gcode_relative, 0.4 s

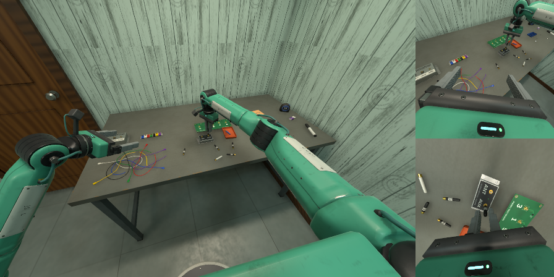R 806 -167 75, -1 0 -100, 83 56 -1, 19. L 594 212 244, 69 -53 -49, -64 -76 -8, 110. Camera 139 -17 591, 74 -16 -66, -21 -98 0

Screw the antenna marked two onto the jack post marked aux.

T1 G91 G1 X0.3 Y-0.2 Z-1.1 A0.3 B-0.5 C0.0 S16.6
